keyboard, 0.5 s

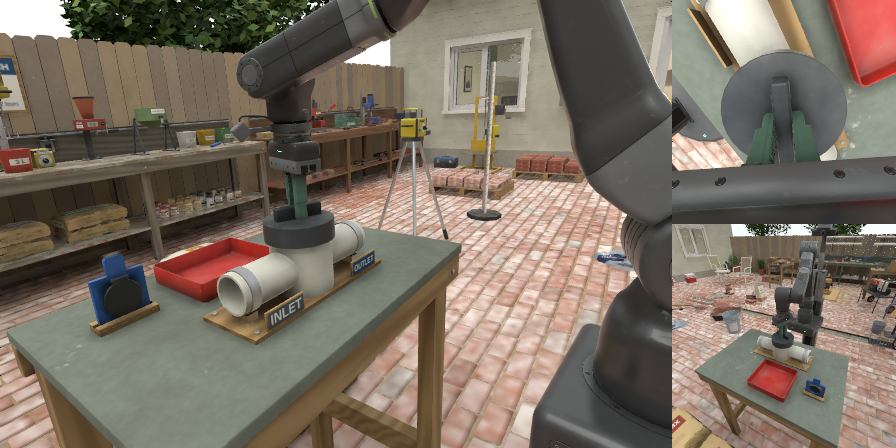R -77 177 679, 0 100 0, -52 0 85, 15. Base. Camera 332, -1 29 96, 100 5 0

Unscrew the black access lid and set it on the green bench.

> r1 s1 q26 x15
